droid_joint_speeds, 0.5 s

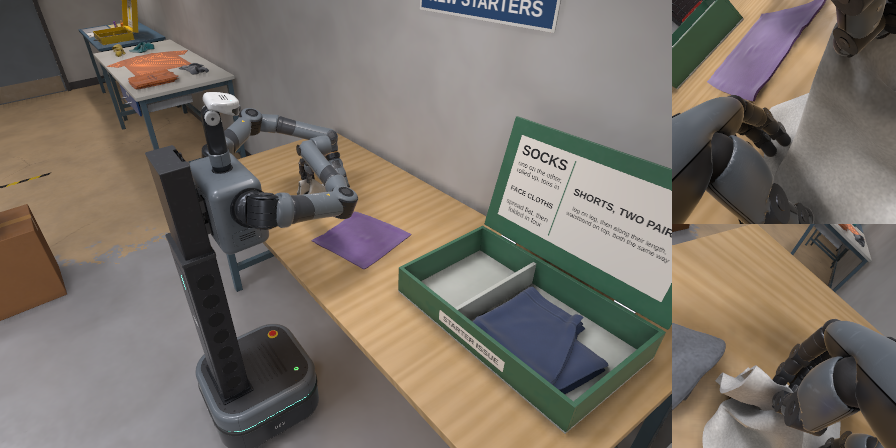R joints 73 16 -61 94 78 -65 -6, 460 224 110, -1 1 -100, -3 100 1, 0, tips 17 44 120, 25 60 124, 6 58 124, -13 53 121. L joints 83 63 -93 80 140 -63 -85, 586 206 26, 0 0 -100, 18 98 0, 64, tips 17 -7 124, 27 -87 125, 6 -87 125, -16 -87 121. Torso joints 570. Base. Camera -310 -1376 1076, 40 72 -56, 85 -52 -6

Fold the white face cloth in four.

[0.00, 0.00, 0.00, 0.00, 0.00, 0.00, 0.00, 1.00, 0.000, 0.000, 0.000, 0.000, 0.000, 0.000, 0.000, 0.000, 0.000, 0.000, 0.000, 0.000, -0.02, -0.02, 0.01, -0.02, -0.01, 0.01, -0.01, 0.33, 0.000, 0.000, 0.000, 0.000, 0.000, 0.000, 0.000, 0.000, 0.000, 0.000, 0.000, 0.000, 0.000, 0.000, 0.000, 0.000]
